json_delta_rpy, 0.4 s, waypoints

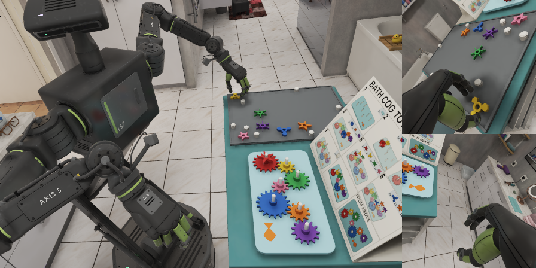R 409 -266 182, -1 0 -100, 99 -13 0, 45, tips 15 17 124, 24 76 125, 7 77 125, -10 40 66, -22 39 59. L 237 500 42, 0 -1 -100, -100 10 0, 44, tips 15 -17 125, 24 -76 125, 6 -77 125, -10 -40 66, -22 -39 60. Base. Camera 685 -500 738, -43 64 -64, 88 46 -12

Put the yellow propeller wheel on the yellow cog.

{"right": {"position": {"x": 0.1, "y": -0.1, "z": 0.0}, "rotation": {"roll": 0.0, "pitch": 0.1, "yaw": 0.0}, "thumb": {"thumb_x": 0.1, "thumb_y": -0.5, "thumb_z": -0.6}, "index": {"index_x": 0.0, "index_y": 0.3, "index_z": 0.5}, "middle": {"middle_x": 0.0, "middle_y": 0.7, "middle_z": 0.0}, "ring": {"ring_x": -0.1, "ring_y": 0.0, "ring_z": -0.1}, "little": {"little_x": 0.2, "little_y": 0.0, "little_z": -0.1}}, "left": {"position": {"x": 1.1, "y": -0.7, "z": -18.7}, "rotation": {"roll": 0.0, "pitch": 0.0, "yaw": 1.0}, "thumb": {"thumb_x": 0.1, "thumb_y": 0.4, "thumb_z": -0.6}, "index": {"index_x": -0.1, "index_y": -0.6, "index_z": 0.0}, "middle": {"middle_x": -0.3, "middle_y": -0.4, "middle_z": 0.0}, "ring": {"ring_x": 0.0, "ring_y": 0.0, "ring_z": 0.1}, "little": {"little_x": 0.3, "little_y": 0.1, "little_z": -0.6}}, "base": {"forward": 0.0, "left": 0.1, "turn_left": 0.0}}
